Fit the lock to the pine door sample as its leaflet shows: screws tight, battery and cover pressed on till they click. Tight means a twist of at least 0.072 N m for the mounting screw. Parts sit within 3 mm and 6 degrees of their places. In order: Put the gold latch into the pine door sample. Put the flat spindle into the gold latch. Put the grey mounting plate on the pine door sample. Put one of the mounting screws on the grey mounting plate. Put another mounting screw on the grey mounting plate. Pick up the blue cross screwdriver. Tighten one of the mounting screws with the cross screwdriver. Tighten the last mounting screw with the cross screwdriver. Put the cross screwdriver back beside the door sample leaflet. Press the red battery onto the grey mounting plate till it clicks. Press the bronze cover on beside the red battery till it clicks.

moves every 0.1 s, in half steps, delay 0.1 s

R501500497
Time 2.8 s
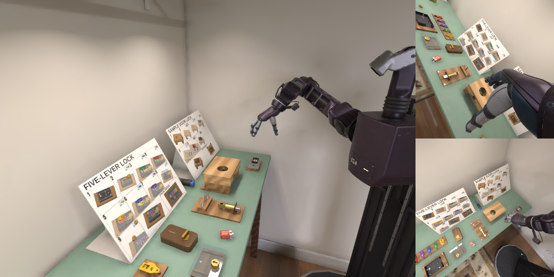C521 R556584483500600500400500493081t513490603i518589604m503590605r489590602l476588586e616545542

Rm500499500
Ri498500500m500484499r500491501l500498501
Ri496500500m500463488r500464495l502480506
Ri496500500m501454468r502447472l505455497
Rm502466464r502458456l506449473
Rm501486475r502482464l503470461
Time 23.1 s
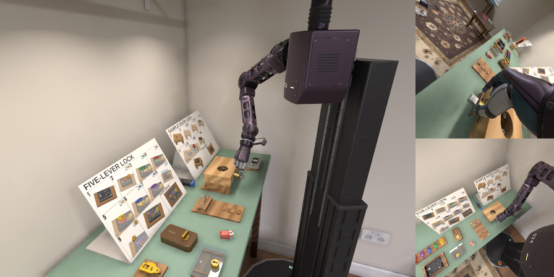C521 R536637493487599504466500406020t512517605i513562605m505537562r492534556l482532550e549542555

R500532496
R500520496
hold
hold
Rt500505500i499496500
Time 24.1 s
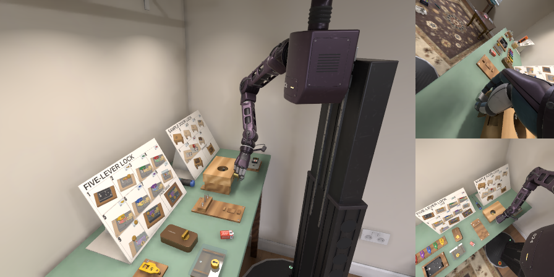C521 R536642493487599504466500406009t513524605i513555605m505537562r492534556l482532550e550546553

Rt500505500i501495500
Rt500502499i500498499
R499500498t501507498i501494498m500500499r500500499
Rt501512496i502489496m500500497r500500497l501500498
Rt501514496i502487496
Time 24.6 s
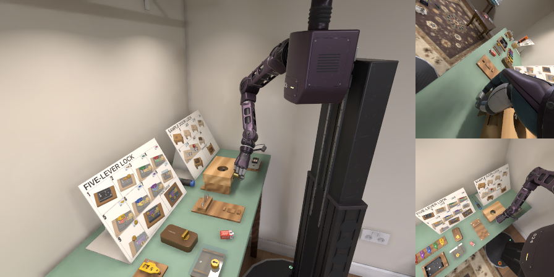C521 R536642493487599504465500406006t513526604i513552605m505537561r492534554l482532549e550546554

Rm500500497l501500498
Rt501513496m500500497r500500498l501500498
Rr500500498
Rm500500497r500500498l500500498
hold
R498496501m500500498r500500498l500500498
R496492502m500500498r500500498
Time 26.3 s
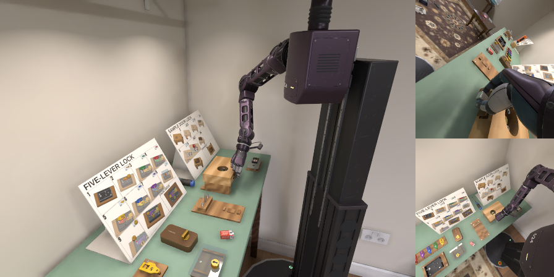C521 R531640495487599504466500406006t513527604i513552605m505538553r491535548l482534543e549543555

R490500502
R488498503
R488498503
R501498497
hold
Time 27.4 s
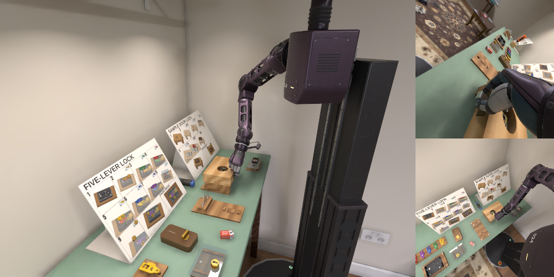C521 R530640496487599504466500406006t514527604i513552605m505538553r491535547l482534543e548543555

R497502499496500502500
R498500501496500502500
R496498502
R497496499504500500500
R496496495510500498500
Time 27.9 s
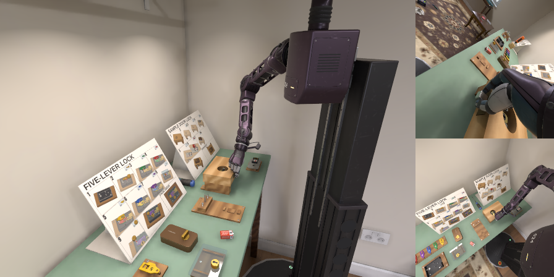C521 R529640496487599503466498406006t514527604i513552605m505538553r491535547l482534543e550543555

R494498496509500496500
R494500496
R497500499498500501500
R498500501497500503500t498513496r500501499l500501499
R498500501497500503500
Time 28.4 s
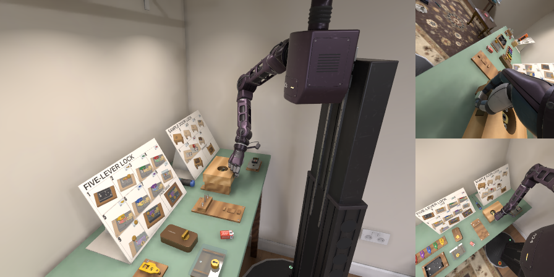C521 R529640496487599505466501406006t514526605i513552605m505538553r491535547l482535543e547543554

hold
hold
R496498500503502497500
R496498500505502496500
hold
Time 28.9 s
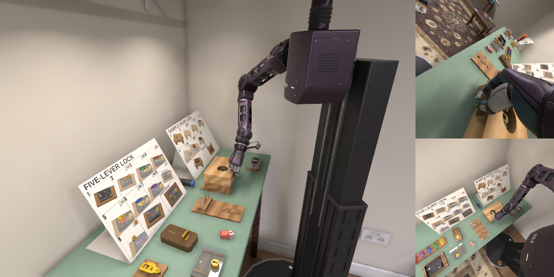C521 R529640496489599506465502406006t514526605i513552605m505538553r491536547l482535542e547542554

R496498500
hold
hold
R496500500498500501500
R496502500494500502500
R496500502493500503500
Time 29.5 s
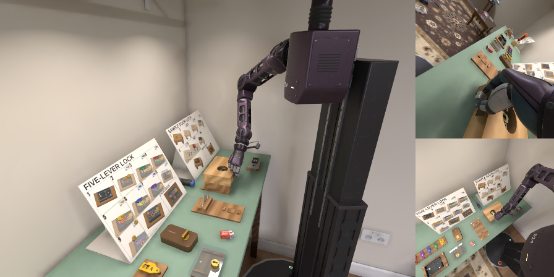C521 R529640496488599504465500406006t514526605i513552605m505538553r491536547l482535542e548543554

R499498503
R496496502504500498500
R494496496514500496500
R493498494515500495500
hold
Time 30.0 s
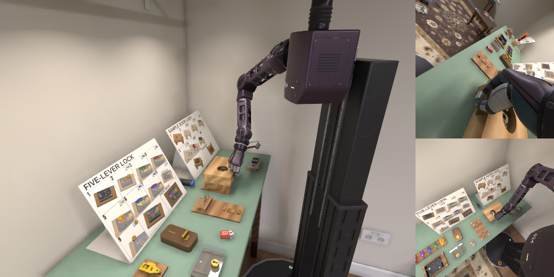C521 R529640496490599509466505406006t514526605i513552605m505538553r491536547l482535542e544541553

R497500497502500499500
R497500499494500502500
R496500502
R496500502496500502500
hold
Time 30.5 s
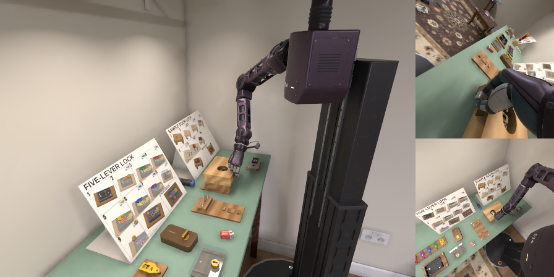C521 R529640496489599506466502406006t513526605i513552605m505538553r491536547l482535542e546542554

hold
hold
R498498501502500499500
R498498501504500498500
R496498502
hold
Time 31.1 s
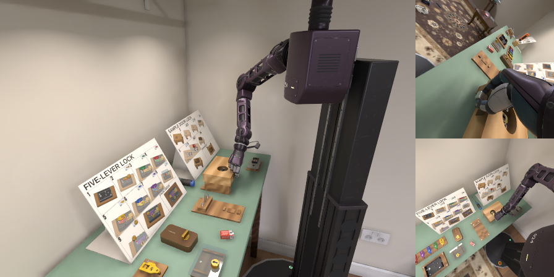C521 R529640496490599507466503406006t513526605i513552605m505538553r491536547l482535542e545542554

hold
R498500501498502501500
R498502501493502503500
R497502503491500504500
R498498505
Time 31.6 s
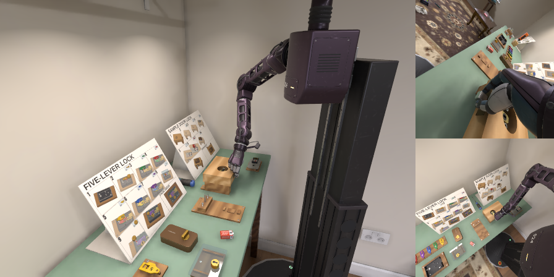C521 R529640496489599504465500406006t513526605i513552605m505538553r491536547l482535542e549543555

R498496501504500500500
R496496495517502495500
R493496494519500494500t498512496i502486495
R494498496513500494500
R495500498502500499500
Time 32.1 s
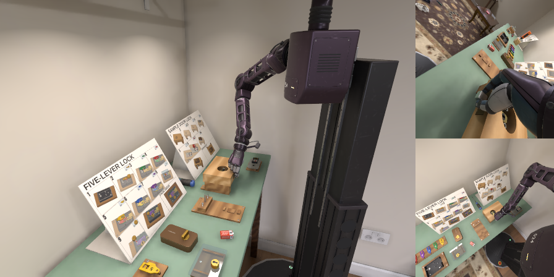C521 R529640496491599511466508406006t513526605i513552605m505538553r491536547l482535542e541541552

R498502501493500503500
R499502503491500504500
R499500503
hold
hold
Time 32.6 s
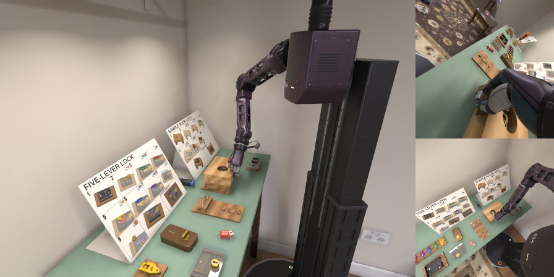C521 R529640496490599507466503406006t513526605i513552605m505538553r491536547l482535542e545542554

R496498500504500500500
R496496500506498499500
hold
R497498499502500499500
hold
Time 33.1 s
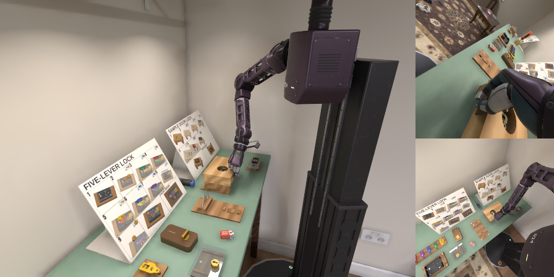C521 R529640496490599510466506406006t513526605i513552605m505538553r491536547l482535542e543541553

hold
hold
R496500502493500503500
R496502502487500506500
R500500504t499514495i502488496
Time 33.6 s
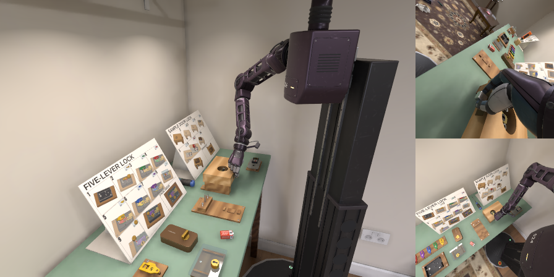C521 R529640496490599506466502406006t513526605i513552605m505538553r491536547l482535542e547542554

R500496504
R496494495514500496500
R492494492525500492500
R493498494523500492500
R493500494
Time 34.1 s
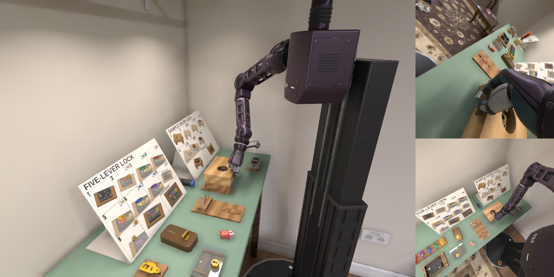C521 R529640496492599514466510406006t513526604i513552605m505538553r491536547l482535542e538540551

R497500499496500502500
R499502503487500506500
hold
R499500503
R498498501500500500500
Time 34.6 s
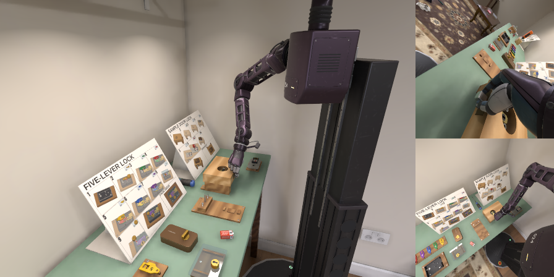C521 R529640496490599510466506406006t512526604i513552605m505538553r491536547l482535542e543541553

hold
hold
Rt500507498i501494498
Rt500499500i500499500
Rt500498500i500502500
R497500499t500496500i500504500
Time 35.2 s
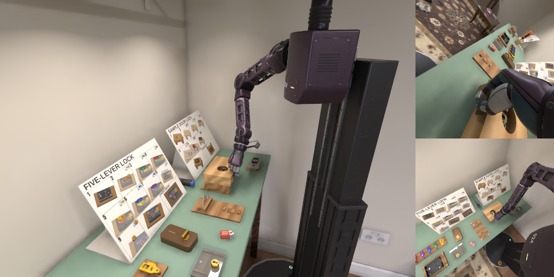C521 R529640496490599510466506406009t513525604i513554605m505538553r491536547l482535542e543541553

Rt500492500i500508500m500500502r500500501l500500501
Rm500499506r500498505l500498504
Rm500499505r500499504l500499503
Rm500498507r500498503l501498504
Rm500499507r500499504l500500503
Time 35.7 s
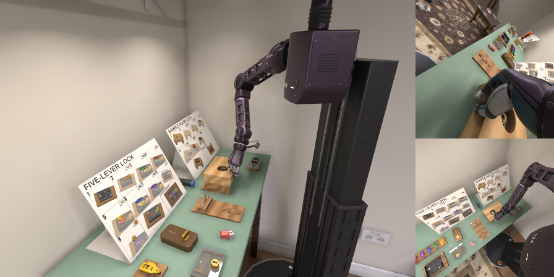C521 R529640496490599510466506406019t513517604i513561606m505536559r491534551l482534546e543541553

Rm500500506
Rm500502505r500501503l500500501
Rm500502504r500500501l501500501
Rm499502504r500500501
R499490498m499502501
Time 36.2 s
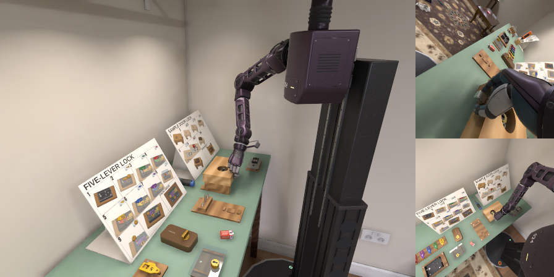C521 R529640496490599510466506406020t513517604i513562606m505536566r492534555l482534549e543541553

R499472498l500499501
R498450496t500504500i499495500m500500497
R496434495499500498500m501499497
R480442478498502496500t500504501i500495500m501499497
R453466453496504495500t500499500
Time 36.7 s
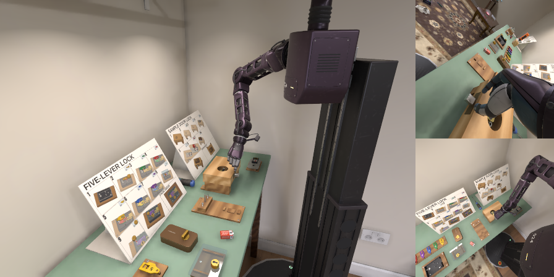C521 R527628495491599509465506406014t513520604i512557606m505537563r492534555l482533550e540532556

R431488432494506496500t500505499i501493498m500500498r500500499
R422498425494506496500t500502500i500499500m499500500r500501500
R422500425496506495500t500502500r500500501
R426500425496506495500m500500501r500500501
R429502426494506496500
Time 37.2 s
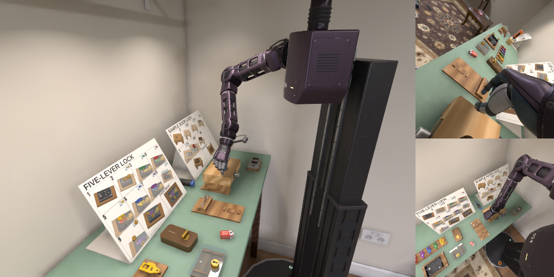C521 R509627476496600505461503408010t513523604i513555606m505537562r492534556l482533550e523533541

R430510428494506496500
R437522436494506496500
R447534449497506497500
R461538460497504499500
R472534471497502499500
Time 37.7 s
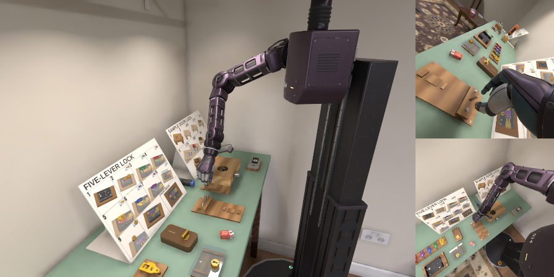C521 R493633461500600501457501410010t513523604i513555606m505537563r492534556l482533550e515538523

R485524480
hold
hold
hold
hold
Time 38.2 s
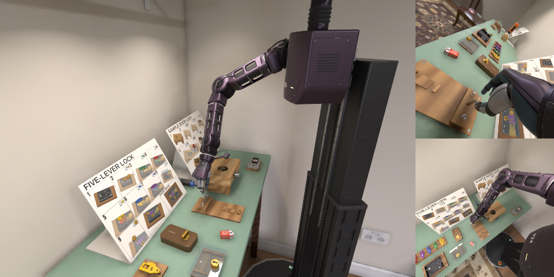C521 R491636459500600500456500410010t513523604i513555606m505537563r492534556l482533550e515541520

hold
R501516497503502501500
R502532499504502500500
R502536499
R502528499503500501500
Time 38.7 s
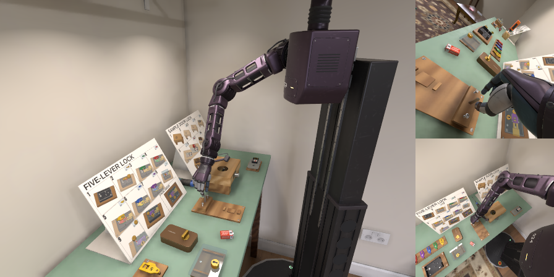C521 R491641459500600502456502410010t513523604i513555606m505537563r492534556l482533550e516545517

R501516497
hold
hold
R502498499t500505500i500494500
hold
